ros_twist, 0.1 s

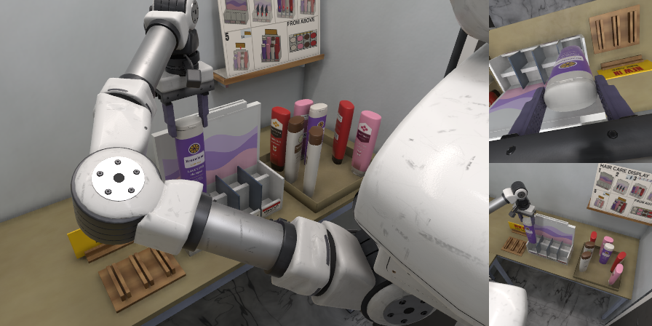R 702 -43 354, 0 -1 -100, 20 98 -1, 62. Base. Camera 181 352 701, 56 -61 -57, -74 -68 0

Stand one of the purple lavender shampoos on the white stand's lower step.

twist: {linear: {x: 0.000, y: 0.000, z: -0.033}, angular: {x: 0.00, y: 0.00, z: 0.00}}
gripper: {position: 0.056}
cmd_vel: {linear: {x: 0.000, y: 0.000}, angular: {z: 0.00}}
